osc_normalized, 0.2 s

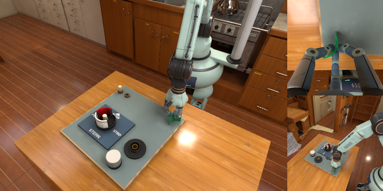R 423 113 57, 0 0 -100, -52 -86 0, 5, tips 0 -10 147, 9 6 146, -8 6 147. Base. Camera 974 342 713, -59 -43 -68, -59 81 0

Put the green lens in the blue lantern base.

[0.008, -0.011, 0.049, 0.000, 0.000, 0.035, 1.00, 0.000, 0.015, -0.010, -0.015, -0.010, -0.011, 0.014, -0.009, -0.009, 0.000, 0.000, 0.000]
